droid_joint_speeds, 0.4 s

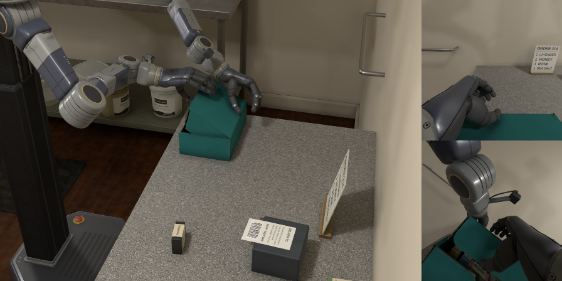R joints 25 54 -112 99 -30 -75 99, 519 13 134, 64 10 -76, 75 11 65, 68, tips 15 6 124, 21 88 126, 4 89 125, -13 89 122, -28 91 109. L joints 27 69 -108 72 8 -29 128, 654 28 95, 29 -57 -76, -95 -28 -15, 29, tips 17 -25 124, 22 -69 125, 4 -69 125, -13 -70 122, -28 -72 109. Torso joints 727. Base. Camera 918 -1479 1031, -20 80 -57, 97 24 0

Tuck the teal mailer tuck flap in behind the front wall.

[-0.03, 0.06, 0.15, 0.01, 0.36, 0.07, -0.17, 0.46, 0.000, 0.000, 0.000, 0.000, 0.000, 0.000, 0.000, 0.000, 0.000, 0.000, 0.000, 0.000, 0.000, 0.000, 0.000, 0.00, 0.00, 0.00, 0.00, -0.01, 0.00, 0.00, 0.49, 0.000, 0.000, 0.000, 0.000, 0.000, 0.000, 0.000, 0.000, 0.000, 0.000, 0.000, 0.000, 0.000, 0.000, 0.000, 0.001, 0.000, 0.000, 0.000]
